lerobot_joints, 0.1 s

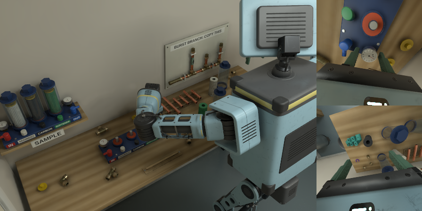R joints 108 65 -87 112 -82 98 -131, 402 -331 270, 0 1 -100, 0 100 1, 110. L joints 79 48 -83 89 76 -82 -41, 491 303 60, 0 1 -100, 99 14 0, 56. Torso joints 510. Base. Camera -504 876 1190, 64 -39 -67, -54 -84 -2
{"right_j1.pos": 108.3, "right_j2.pos": 64.6, "right_j3.pos": -87.4, "right_j4.pos": 112.3, "right_j5.pos": -81.9, "right_j6.pos": 98.2, "right_j7.pos": -131.4, "right_grip.pos": 100, "left_j1.pos": 78.9, "left_j2.pos": 47.7, "left_j3.pos": -82.7, "left_j4.pos": 88.6, "left_j5.pos": 76.0, "left_j6.pos": -82.2, "left_j7.pos": -40.6, "left_grip.pos": 51, "t1.pos": 509.6, "forward.pos": 0.0, "left.pos": 0.0, "turn_left.pos": 0.0}

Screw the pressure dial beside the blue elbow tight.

{"right_j1.pos": 108.3, "right_j2.pos": 64.6, "right_j3.pos": -87.4, "right_j4.pos": 112.3, "right_j5.pos": -81.9, "right_j6.pos": 98.2, "right_j7.pos": -131.5, "right_grip.pos": 100, "left_j1.pos": 78.8, "left_j2.pos": 47.6, "left_j3.pos": -82.5, "left_j4.pos": 88.5, "left_j5.pos": 75.8, "left_j6.pos": -82.3, "left_j7.pos": -38.6, "left_grip.pos": 51, "t1.pos": 509.6, "forward.pos": 0.0, "left.pos": -0.1, "turn_left.pos": 0.0}
